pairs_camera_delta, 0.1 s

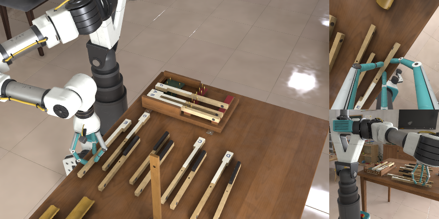R -237 163 1339, 2 75 66, -88 -30 37, 28, tips 0 -7 199, 23 13 200, -23 14 199. Base. Camera 1764, -2 -75 -66

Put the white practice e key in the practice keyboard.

position x=+10 y=-35 z=-27 rotation rx=+0.0 ry=-1.1 rz=-1.0 grip=-15 thumb thumb_x=+0 thumb_y=+9 thumb_z=-3 index index_x=-1 index_y=-6 index_z=-1 middle middle_x=+0 middle_y=-6 middle_z=-1
